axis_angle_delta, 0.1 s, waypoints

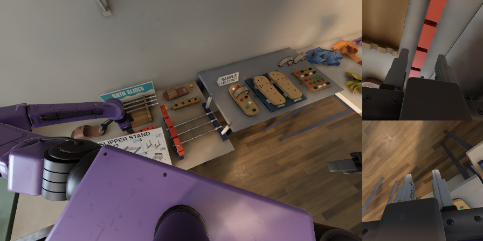R 300 -460 332, 0 0 -100, -13 99 0, 31. L 288 384 102, -2 2 -100, -70 -71 0, 46. Base. Head 17 63. Camera 110 18 747, 43 13 -89, 30 -96 0

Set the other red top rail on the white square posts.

right position: 0.1 0.0 0.0
left position: -1.3 1.0 -3.1; rotation: -0.15 -0.91 0.40 0.1
base: 0.0 0.0 0.0
head: -0.1 -0.1
